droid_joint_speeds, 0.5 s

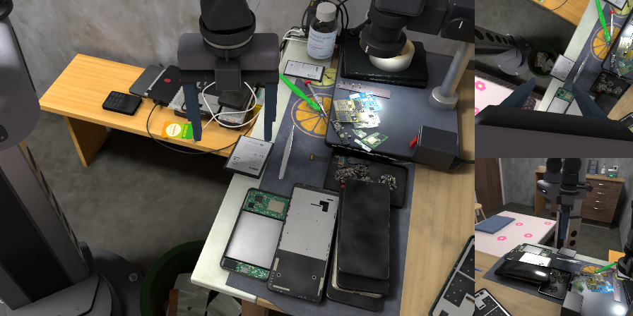R joints -73 37 99 -2 43 -77, 199 426 98, 3 1 -100, 48 88 2, 97. Torso joints 776. Camera 651 209 656, -56 28 -78, 45 89 0

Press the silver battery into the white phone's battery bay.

[-0.09, 0.32, -0.21, -0.02, -0.13, -1.50, 0.24, 0.000]
